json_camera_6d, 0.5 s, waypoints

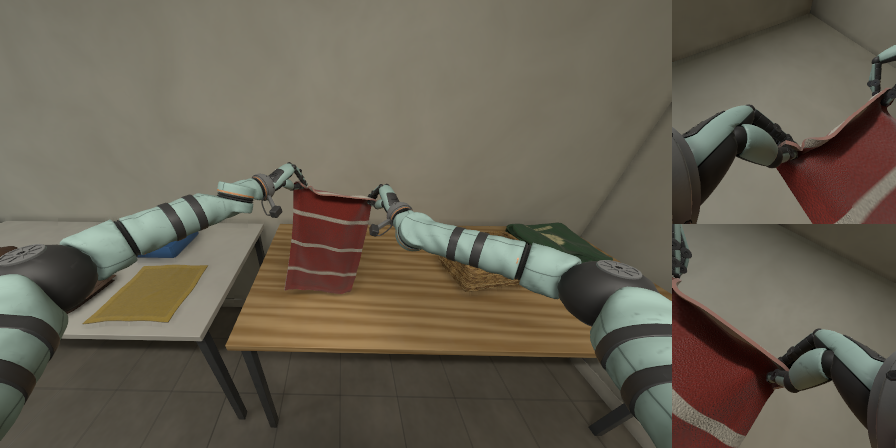R 106 -75 674, -37 2 93, 4 -100 4, 0, tips 17 30 105, 18 42 105, 4 35 102. L -94 -116 643, 47 17 87, -34 94 1, 0, tips 12 -32 104, 18 -39 105, 4 -41 106. Base. Head 0 30. Camera 732, 0 -85 -52
{"right": {"position": [0.106, -0.075, 0.674], "rotation": [-0.928, -0.051, -0.369, 0.041, -0.999, 0.036], "gripper": 0.000, "thumb": [0.017, 0.030, 0.105], "index": [0.018, 0.042, 0.105], "middle": [0.004, 0.035, 0.102]}, "left": {"position": [-0.094, -0.116, 0.643], "rotation": [0.813, 0.300, -0.499, -0.344, 0.939, 0.005], "gripper": 0.000, "thumb": [0.012, -0.032, 0.104], "index": [0.018, -0.039, 0.105], "middle": [0.004, -0.041, 0.106]}, "base": [0.000, 0.000, 0.000], "head": [-0.001, 0.523]}

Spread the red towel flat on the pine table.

{"right": {"position": [0.113, -0.105, 0.663], "rotation": [-0.944, 0.149, -0.294, -0.145, -0.989, -0.035], "gripper": 0.000, "thumb": [0.017, 0.066, 0.084], "index": [0.014, 0.017, 0.091], "middle": [0.004, 0.029, 0.098]}, "left": {"position": [-0.095, -0.110, 0.661], "rotation": [0.784, 0.325, -0.529, -0.351, 0.935, 0.054], "gripper": 0.000, "thumb": [0.018, -0.068, 0.083], "index": [0.014, -0.016, 0.090], "middle": [0.004, -0.027, 0.097]}, "base": [0.000, 0.000, 0.000], "head": [-0.001, 0.525]}
